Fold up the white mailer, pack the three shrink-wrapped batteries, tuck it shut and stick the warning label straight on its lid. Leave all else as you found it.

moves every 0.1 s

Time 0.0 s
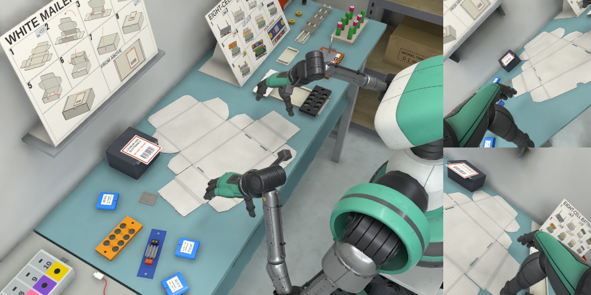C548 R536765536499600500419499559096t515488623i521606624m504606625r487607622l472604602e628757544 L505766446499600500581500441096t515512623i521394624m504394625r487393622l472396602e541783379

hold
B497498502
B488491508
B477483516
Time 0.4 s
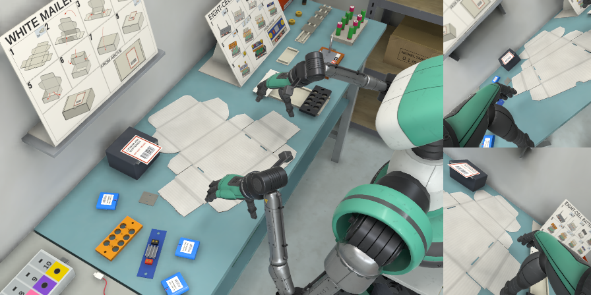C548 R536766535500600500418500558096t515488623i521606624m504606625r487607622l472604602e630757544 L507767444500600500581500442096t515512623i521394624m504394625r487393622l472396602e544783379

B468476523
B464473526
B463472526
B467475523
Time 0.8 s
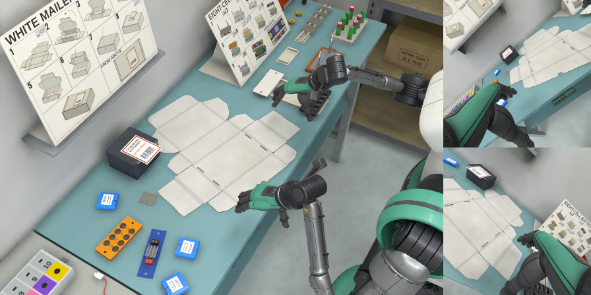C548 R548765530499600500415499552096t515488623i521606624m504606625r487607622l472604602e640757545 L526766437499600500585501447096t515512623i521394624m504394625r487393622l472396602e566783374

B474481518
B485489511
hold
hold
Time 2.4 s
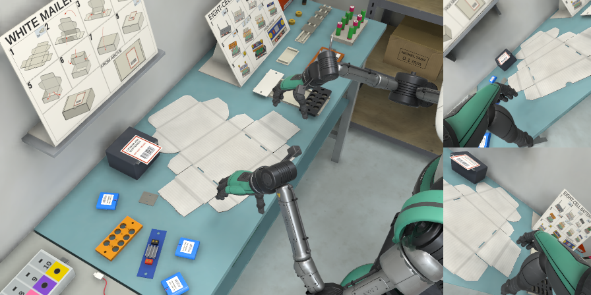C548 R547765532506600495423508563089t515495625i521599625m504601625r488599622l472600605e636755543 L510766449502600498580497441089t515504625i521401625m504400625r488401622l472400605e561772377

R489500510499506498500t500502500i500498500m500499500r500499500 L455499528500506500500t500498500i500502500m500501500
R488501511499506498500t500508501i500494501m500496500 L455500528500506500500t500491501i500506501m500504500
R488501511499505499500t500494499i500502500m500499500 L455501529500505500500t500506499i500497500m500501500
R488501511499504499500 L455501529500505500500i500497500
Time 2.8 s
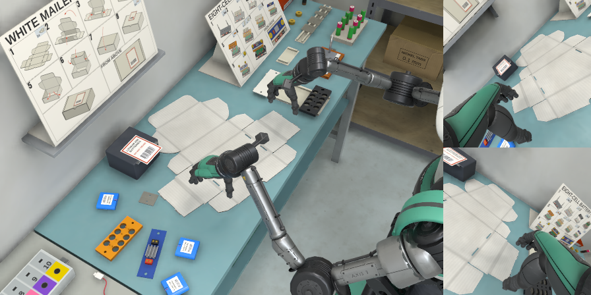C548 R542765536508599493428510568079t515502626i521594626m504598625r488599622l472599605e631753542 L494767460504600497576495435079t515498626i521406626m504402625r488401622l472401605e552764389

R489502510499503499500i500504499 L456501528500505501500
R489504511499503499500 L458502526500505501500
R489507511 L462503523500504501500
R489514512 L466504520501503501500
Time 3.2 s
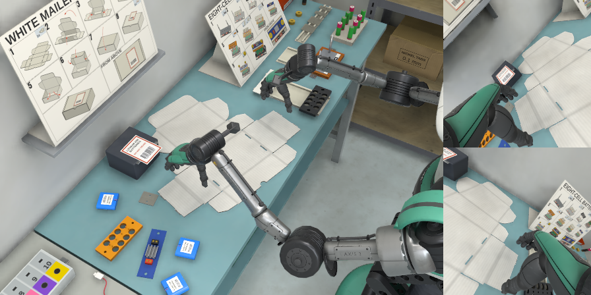C548 R537767541509599491431513571087t515496625i521598625m504598625r488599622l472599605e627751540 L477768471504600496571494430087t515504625i521402626m504402625r488401622l472401605e546753403

R490528512 L471507517
R491541511 L476513514
R493542508 L481528511
R495536505 L485541508
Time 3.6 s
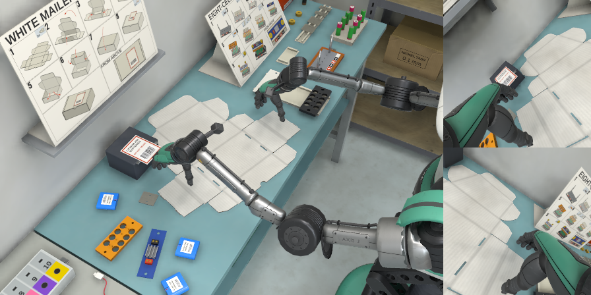C548 R533784546509599491431513571087t515496625i521598625m504598625r488599622l472599605e628755538 L466777478504600497570495428087t515504625i521402626m504402625r488401622l472401605e545744412

R497528502 L490543506
R499521501 L495537504
R500511500 L498529502
R501504500 L499522501
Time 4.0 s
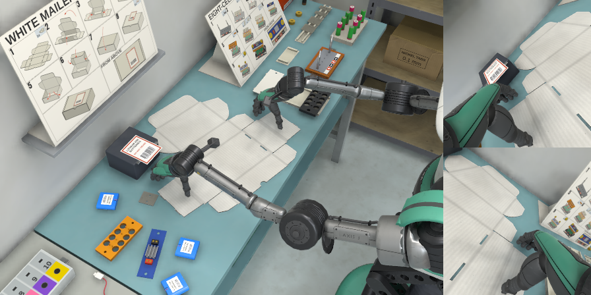C548 R533791546509599491431513571087t515496625i521598625m504598625r488599622l472599605e629758537 L463790479504600497570495428087t515504625i521402626m504402625r488401622l472401605e547745415

L500512500
L500504500
hold
hold
hold
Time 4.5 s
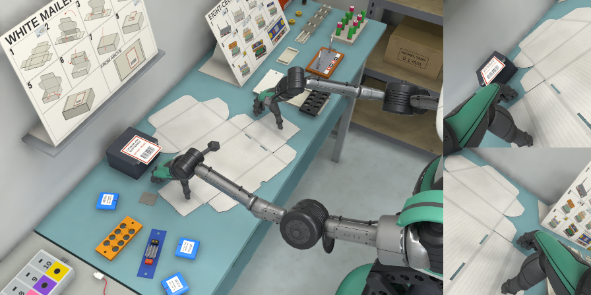C548 R533791546509599491431512571087t515496625i521598625m504598625r488599622l472599605e630759537 L463794479504600497570495428087t515504625i521402626m504402625r488401622l472401605e547745416

hold
R500502500 L501501501
R499506501 L503504503
R499509501 L504506504
R500508500 L504507503
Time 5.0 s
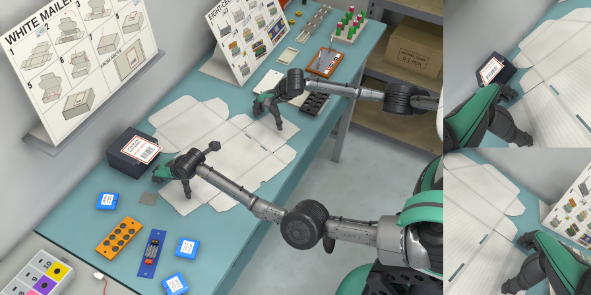C548 R532793547509599491431512571087t515496625i521598625m504598625r488599622l472599605e630759537 L464794480503600497570496429087t515504625i521402626m503402625r488401622l472401605e547746416

R501506500 L504507501
R501506499 L504505500499500499500
R502505498 L503505499
R503504497 L503504497498500498500
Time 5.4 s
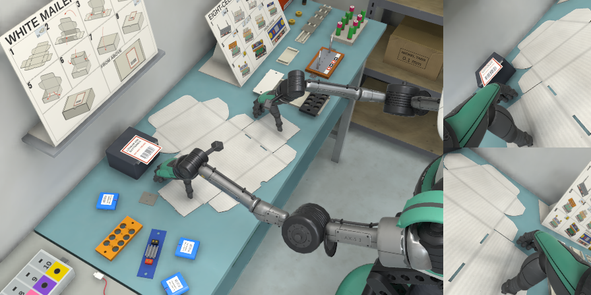C548 R533794546508599492430511571088t515496625i521598625m504599624r488599622l472599605e630760537 L465794481502600498570497429088t515504625i521402626m503401625r488401622l472401605e548748415

R505504496 L505504495497500497500
R507504494m500497501 L507504494497500496500m502503502
R511504493 L512504493497500496500
R517504493499499499500m500495502 L519505491497499496500m501506502
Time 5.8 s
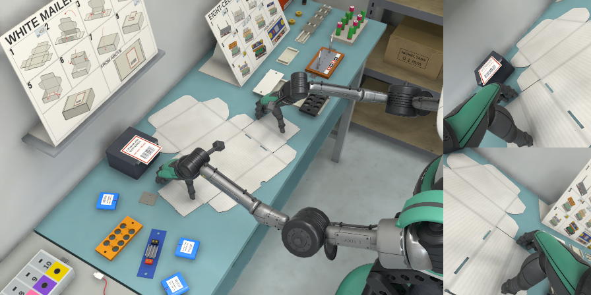C548 R535794544507599492430511571089t515496625i521599625m504601624r488599622l472599605e633761537 L467794479504600496570494429090t515504625i521402626m504397625r488401622l472401605e548751413

R523504494499498498500m500494502 L525505490496499496500m501508502
R527504494498497498500 L531505489496498495500m500509501
R526504495498497498500m500494501 L534506488497497496500
R522504496499497498500m499494501 L534506487498497496500m500508501
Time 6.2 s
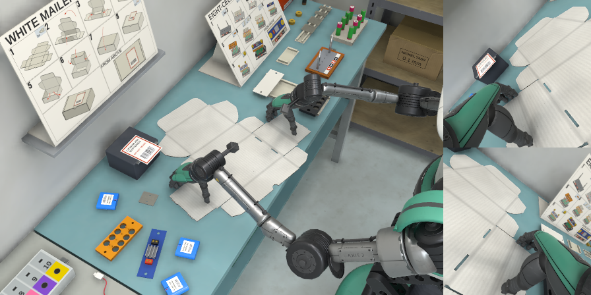C548 R545794542507599493428510568088t515496625i521599625m505599626r488599622l472599605e642763540 L478793474506600494573491432088t515504625i521401626m504401625r488401622l472401605e552762404

R518504497499496498500 L533506486498497496500i500501500m500507501
R514504497498496498500 L531505486498496496500
R512504498498495498500 L530505486498495497500
R511504499499494498500 L530505485498494497500
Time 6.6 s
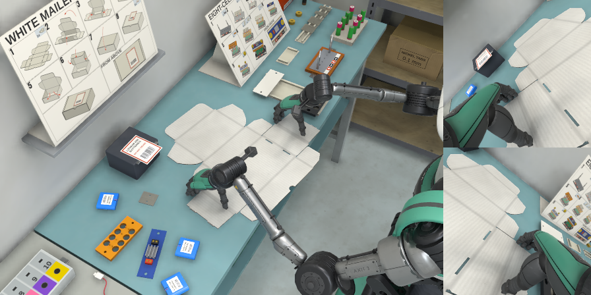C548 R550794541508599493424510565087t515496625i521599625m504598626r488599622l472599605e648764542 L489793469507600494576491436087t515504625i521402626m504403626r488401622l472401605e557770395

R510504500499493498500m500496500 L530505485498493497500m501505500
R509504500498492498500 L530505485498492497500m501504500
R508504500498491498500 L530504485498492497500
R507503501499491498500 L530504485499491497500
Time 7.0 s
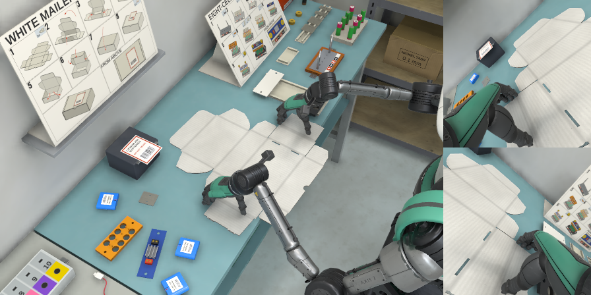C548 R554794541509599494417511555087t515496625i521599625m504597625r488599622l472599605e652763544 L503793463508600494583490445086t515504625i521402625m505404625r488401622l472401605e563776387

R505503501499492498500m500497501 L523504488499493498500m500502501
Rm500498501 L512504493498496498500
L504504497m499501501
hold
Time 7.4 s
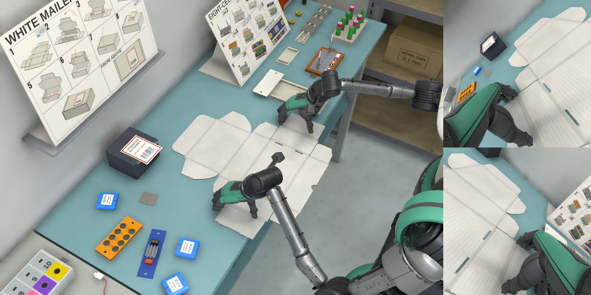C548 R555794542510599495413511549087t515496625i521599625m504597625r488599622l472599605e654763545 L509793459508599495587490451087t515504625i521402625m505403625r488401622l472401605e566778384

hold
R498499501 L498500501m499501501
R495493503m500499501 L494495502
R494485505500496500500 L492488503500500499500
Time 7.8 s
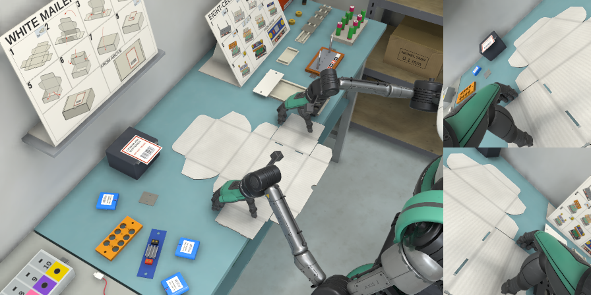C548 R554793542511599494413512549086t515496625i521599625m504596626r488599622l472599605e652762545 L508792460510599494587488451086t515504625i521402625m504404626r488401622l472401605e565777386

R496479507501492503500m500502499 L494480502501500501500m500498500
R500475508502487505500m500502499 L496474501502500503500m500498499
R503474507502484505500 L497472500503500504500
R502483505501489503500 L498481499
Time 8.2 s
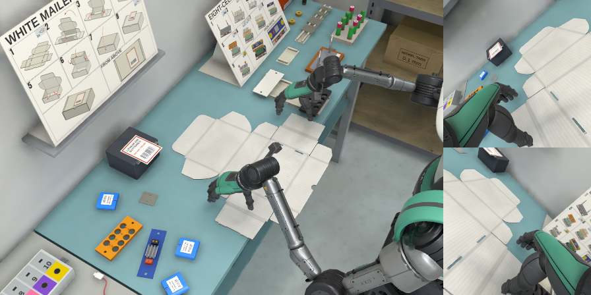C548 R553783545506600498406506533087t515496625i521599625m504598625r488599622l472599605e654759548 L505783461506600497587493451087t515504625i521402625m504402625r488401622l472401605e562775387

R501494502 L499493499501500501500
L500500500
hold
hold
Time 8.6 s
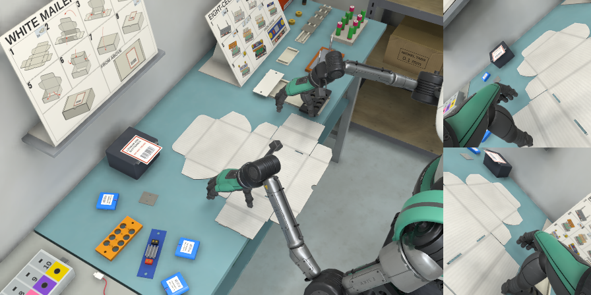C548 R553781546505600498405505530087t515496625i521599625m504598625r488599622l472599605e655758548 L505781460505600498587494451087t515504625i521402625m504402625r488401622l472401605e562775387

hold
hold
hold
L501500500
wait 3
Rt500513500i501508498m500487500r500487501l499492503
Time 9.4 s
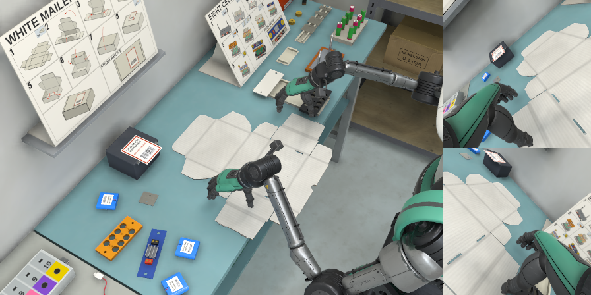C548 R553781546505600498405505530087t515496625i521599625m504598625r488599622l472599605e655758548 L505781461505600498587494451087t515504625i521402625m504402625r488401622l472401605e562775387

Rt499525501i502514496m500488501r499486501l497487505
Rt498530501i503514496m499490502r496485501l497487504
Rt500532497i502512495m500486498r497486499l498487503
Rt504534491i502508496m501486498r499486499l499487502
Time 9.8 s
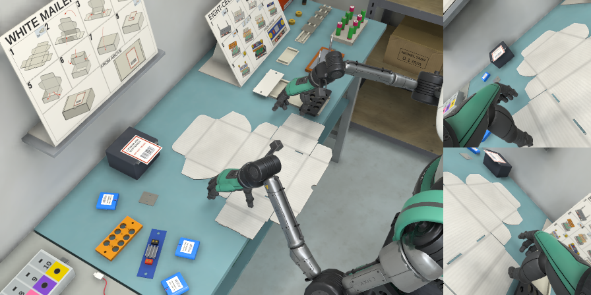C548 R553781546505600498405505530052t514531625i524615620m504580625r484579622l468582611e655758548 L505781461505600498587494451087t515504625i521402625m504402625r488401622l472401605e562775387

Rt506532488i501506497m501486497r501486498l499487501
Rt506530484i501508495m501487496r502487497l501487500
Rt506526480i500507495m500487495r502487496l503488500
Rt506523478i500505496m500488494r502487495l504489499
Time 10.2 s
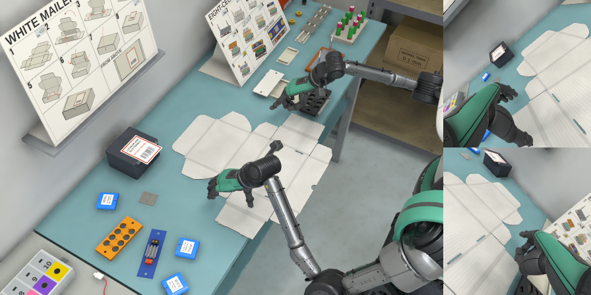C548 R553781546505600498405505530014t521564609i525622617m505565621r486564619l469568611e655758548 L505781461505600498587494451087t515504625i521402625m504402625r488401622l472401605e562775387

Rt505519479i500505496m500488494r502488495l505489498
Ri501505496m500489493r502488494l505489497
Rm500489493r501489493l504489497
R501500502500499501500t500502497i501505496m501490492r501489493l504489496 L503499501t500502500i500498500m500498500r500498500l500499499
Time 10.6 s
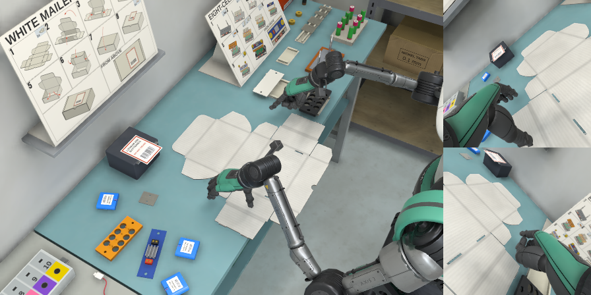C548 R553781546505600498405505530000t526583588i525623616m504551613r489549612l475554608e655758548 L505781461505600498587494451087t515504625i521402625m504402625r488401622l472401605e562775387

R505501512501493502500t503500499i500505496m501490492r501490492l503489495 L522499509501500502500
R510503523501487503500t504500499i500505496m501491491r502491492l504490495 L543498517502500504500m500498500
R512504528500484504500t504499500i500505496m502492491r501491491l506491494 L552498523502499505500l501501501
R510503526500484505500t505499500i501505496m500492490r501492491l507491494 L551498527502499504500
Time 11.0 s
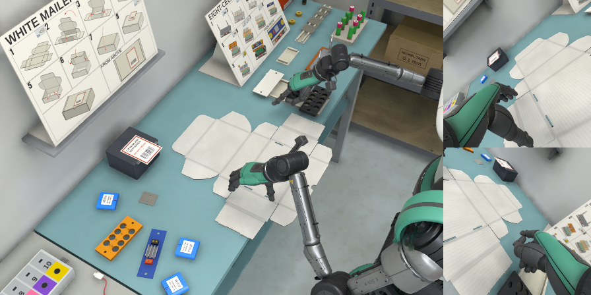C548 R557783555500600500401500512000t530583587i525625614m506538601r490535601l474542603e661756550 L522780468500600500588500452091t515506625i521400625m504400625r488400622l472400605e567779388

R506504523500484505500t505498501i501505496m500493490r501493491l507492494 L547500533501500502500
R503504521500484504500t504498500i501505496m499494490r501493490l507492493 L542501537l500499500
R500504519499484504500t498500499i500505496m499495490r501494490l507495494 L538503541e504500532
R499503517499484504500t495502500i500505496m500495490r501495490l506497495 L536505543500500500500e495493528
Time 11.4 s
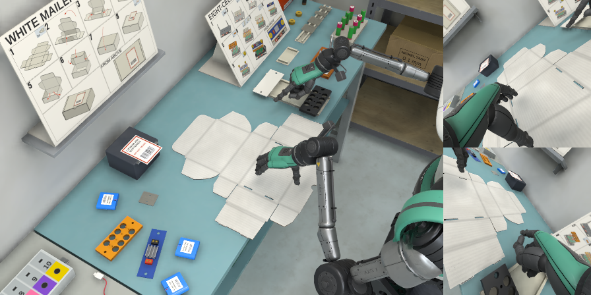C548 R558784564494600499401494489000t533582587i525627613m505530588r491527588l481532595e664755551 L540781484499600501587502452091t515506625i521400625m504400625r488400622l473401605e571781399

R497503515499483505500t495502500i500505496m500497492r501496490l504498495 L534508544e487486525
R496504514499483505500t496501500i501505496m500499493r500497492l504499496 L532511543e486483525
R494505513499484504500t497500500i501505496m500501495r500499493l505499496 L527514538e495489525
R492506511499484503500t498500500i501505496m500501496r500500495l504499496 L521517532e505496522
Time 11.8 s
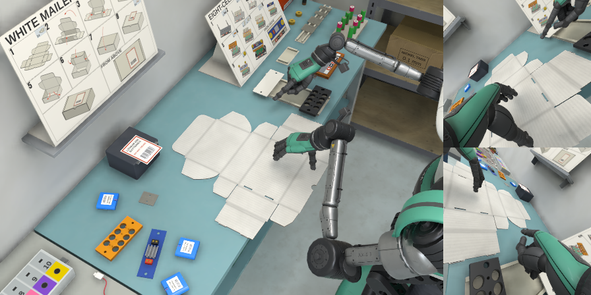C548 R556786569489599496406488468000t528583587i525629611m505528580r492524579l482530592e659755550 L552786500498600501588502452091t515506625i521400625m504400625r488400622l473401605e567775410

R487508507499484504500t498500500i500505495m500502496r500501495l504500496 L515521524
R482511503499484504500i500505495m500502496r500501496l504500496 L509522516
R478515499498483503500i500505495r499501496l504500496 L504516507
R477515497498484503500m500502496r499501496l504500496
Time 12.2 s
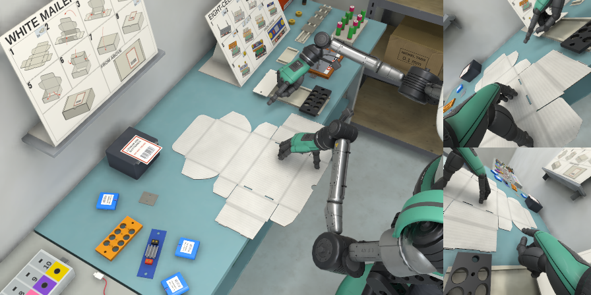C548 R548792570485598489419482444000t526583587i525633608m505531575r492526573l483529587e644754548 L556794507498600501587502452091t515506625i521400625m504400625r488400622l473401605e570776415

R485509497499491502500m500502497r499501496l504500496
R495504499501497501500i501505496m500502497r500502496l504500496
R501500501501500500500m500502497r500502496l504500496 L501500500
Ri501505495m500503497r500502496l504500496
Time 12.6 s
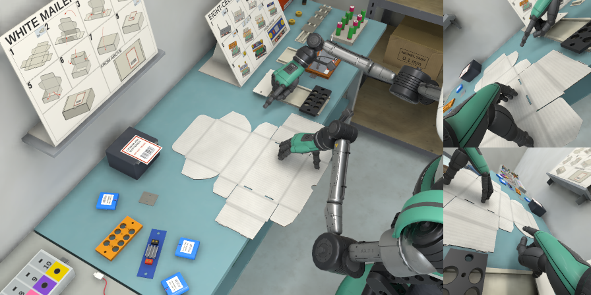C548 R545793570485598488422481440000t526583587i526637604m505534570r492529568l484528583e637752546 L556794507499600501587502452092t515507625i521400625m504400625r488400622l473401605e570776414

Ri500504495m500503497r499502497l504500496 Lt500500499
R500501500i500504495m500503497r499502497l503500496 L500502499500500501500t500500499
Ri500504495m500503497r499502497l503500496 L500505499501500502500
R500501499m500503497r499502497l503500496 L500505499501500503500
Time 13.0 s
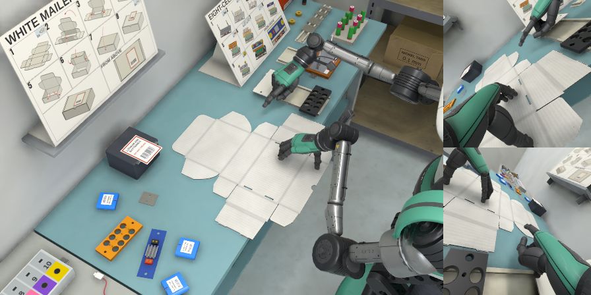C548 R545793570485598488422481440000t526583587i526642598m505538566r491532564l484528580e637752546 L556794507496600502587504451092t515507624i521400625m504400625r488400622l473401605e570776414

R499501499m500503497r499502497l502500496 L501505499502500503500
R498502500r500503497l502500496 L501505499503500505500
Rl502500496 L501505499504500507500t500499501
R499501500r500503498l501500496 L502504498505500510500
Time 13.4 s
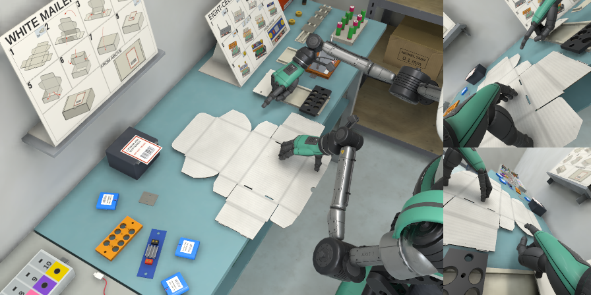C548 R545794570485598488422481440000t526583587i526643597m505540564r491535561l484528575e637752545 L556795507487599507587515452093t515508624i521400625m504400625r488400622l473401605e570778411

R500501500r499503498l501500496 L503505498506500512500m500499501
R499502500 L503505498507500514500
Rl500501497 L503505498508500515500
Rl500501497 L502506498509500515500
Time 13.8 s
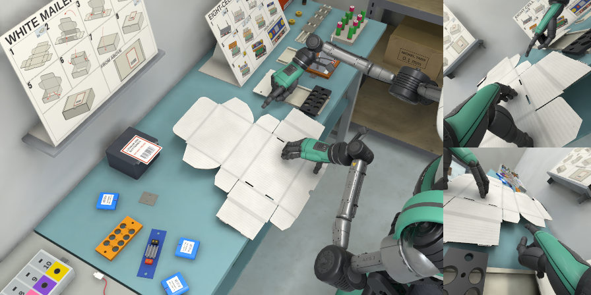C548 R545795570485598488422481440000t526583587i526643597m505540564r490538559l483528572e636752545 L557795507467593518581537455092t515507624i521400625m504400626r488400622l473401605e571780407

Rl500501497 L502506499508501514500e498502488
Rl501501496 L501505499505501509500m500499500
Lt500499501
Rl501501497
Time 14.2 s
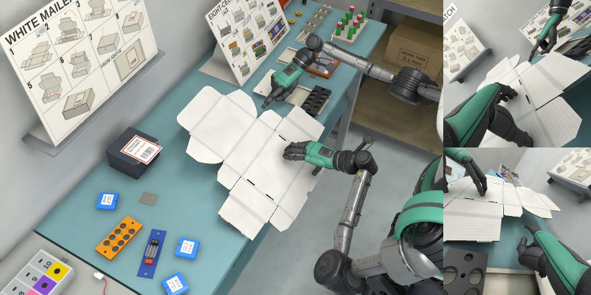C548 R544795570485598488422481440000t526583587i526643597m505540564r490538559l483529568e636752545 L557796507458587524576549458092t515506625i521400625m504400626r488400622l473401605e570780403

Rl500501497
Rl500501497 L500500500500500500500
Rl500501497 Lt500495501i500503501m500502500
Rl500502497 Lt500490502i500506501m500503500
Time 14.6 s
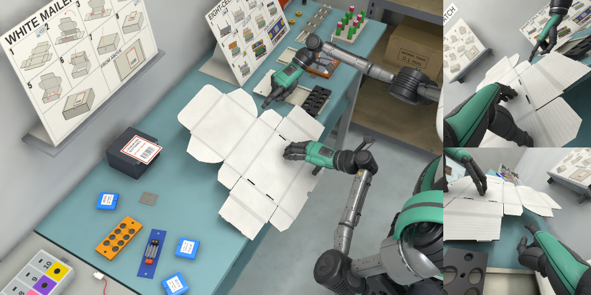C548 R544795570485598488422481440000t526583587i526643597m505540564r490538559l482530565e636752545 L558796507458587524576549458091t515506625i521400626m504399626r488400622l473401605e571780403

Rl500502497 Lt500488502i500507501m500504500
Rl500502497 L500500500
Rl500502497
Rl500502497 Lt500492501
Rl500502497
Rl500502497
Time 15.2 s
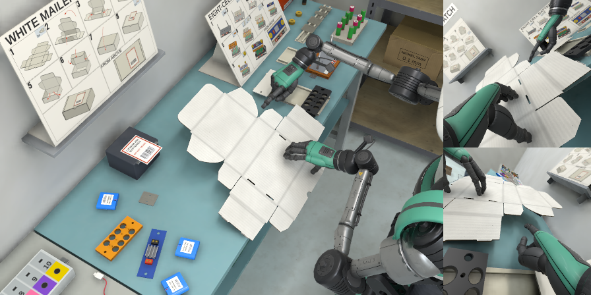C548 R544795570485598488422481440000t526583587i526643597m505540564r490538559l480533559e636752545 L558795506458587524576549457079t515499626i521407627m504402625r488400622l473401605e571780403

R496502496500499500500l500502497 Lt500496500i500499500
R489506491500497500500l500502498 Lt500502500i500496500m500498500r500499500l499498499
R481507484500496500500l500502498 Lt500509498i500492499m500496500r500498500l499497499
R475505477500497500500l500502498 Lt501510498i500493499m500495500
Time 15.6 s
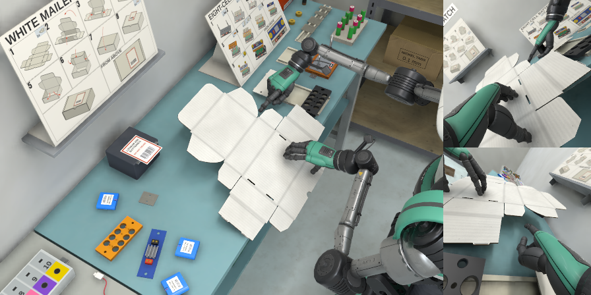C548 R540797566485598487424480438000t526583587i526643597m505540564r490538559l480536556e631751543 L558795507458587524576549458083t515500626i521402626m504401625r487399622l472400605e571780403

R472504470500498500500l500502498 Lt501510498
R469503466500498500500 Lt501509498m500497500
R474501471 L500501500t500507498
R482500482501499500500 L499503500499500499500m501500500
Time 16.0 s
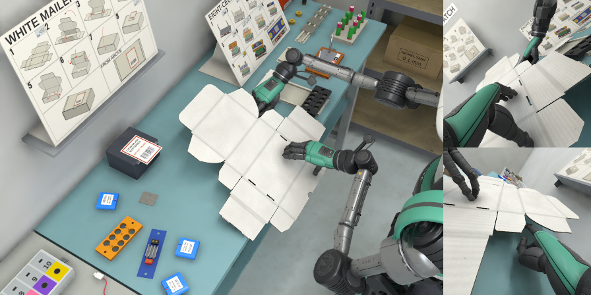C548 R528798553486598487426481435000t526583587i526643597m505540564r490538559l479537555e622750537 L557796507458587524576549458096t515509624i521398626m504397625r487398622l472399604e571780403

R491498493501499501500 L498503501498500497500m500501500
R496496499500499501500 L498502502496500493500
R497493501i501500499 L497502502493500488500
R497492501i501501499 L496502502491500485500
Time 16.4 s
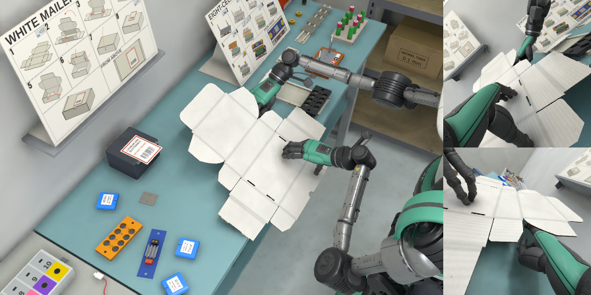C548 R526797551485598487427481434000t526583587i526643597m505540564r490538559l479537555e620748536 L557795507463591521579542456096t515510623i521398626m503397625r487398622l472399604e571780405

R497491501500499500500i501501498 L495502502490500483500t500501500m501502501
R498491501i500502498 L495503502490500481500t500499500
R500490500500498499500 L495504502490500482500t500497501m502502502
R502490499500497499500 L495505501490500483500
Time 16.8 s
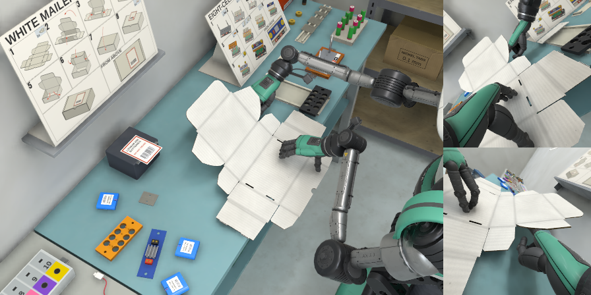C548 R525793552486598487428481433000t526583587i527644596m505540564r490538559l479537555e619746536 L557794507487599507586515452096t515511623i521399626m503397624r487398622l472399604e571778411

R504489498501496499500 L496505500491500484500i500499500e498493513
R506489498501495499500i501500500 L497505500493500486500t500498501e497494510
R508489497502494498500i501499501 L498505499494500489500e497495508
R509489496502493498500i501498502 L498505498494500490500t500499500m500501501e496494507
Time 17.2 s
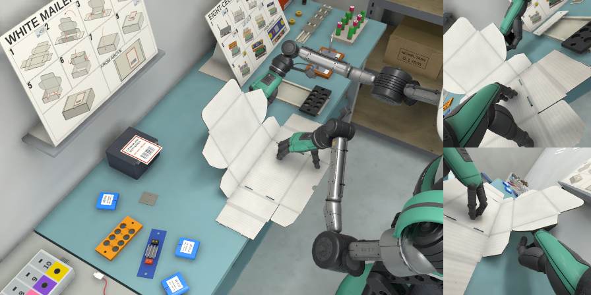C548 R528789551488599488433483428000t526583587i527644596m505540564r490538559l479537555e620746537 L556793507503600499587497452095t515509624i521399626m505398625r487398622l472399604e570775416

R510490495502492498500i501498502 L499505498495500491500e496495504
R512490494502491498500
R513492494503490497500 Lm499502502
R513494494505489496500i501502498 L500508498
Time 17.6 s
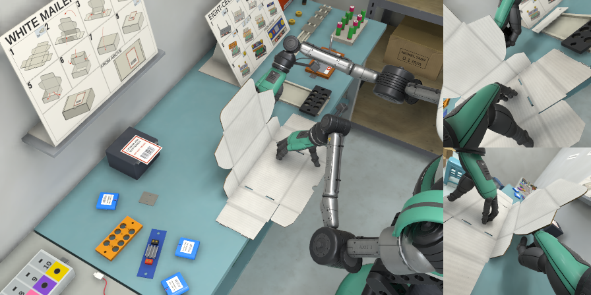C548 R532785549492599490440487421000t526583587i527642598m505540564r490538559l479537555e622746539 L556793507508600496587491452095t515508624i521399626m505397624r487398622l472399604e568774417

R513496493507490495500i502503497
R513498493510491494500i502503496
R513500492512493493500i503502498
R514500491513497493500i503499501 Lm498503503
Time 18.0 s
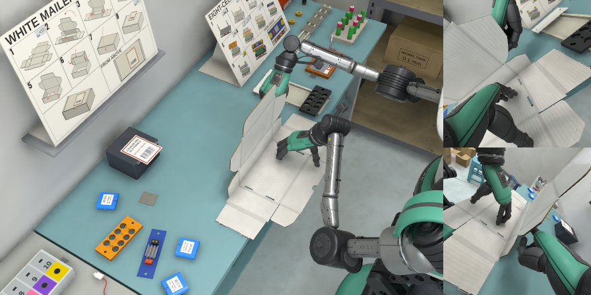C548 R539783546502600503452503413000t526583587i526646593m505540564r490538559l479537555e624746540 L556793507508600496587492451095t515508624i521399626m505397625r487398622l472399604e568774417

R514501491513499493500i503496505e513503508
R513502491512499493500i504495506
R513505492511501494500i504493508
R514508491509503495500i504492508
